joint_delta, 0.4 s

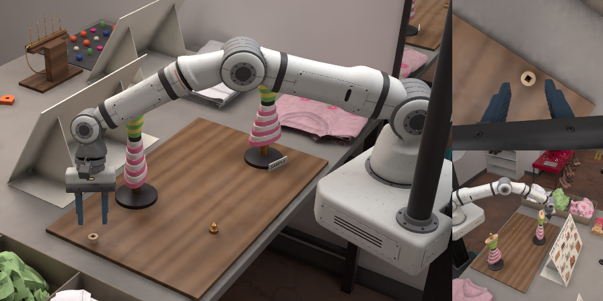R joints -45 70 52 17 61 77, 524 554 76, -20 17 -97, 65 76 0, 44. Torso joints 600. Camera -638 1394 1144, 57 -63 -52, -73 -69 4

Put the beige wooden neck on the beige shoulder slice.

R496511495501494500500
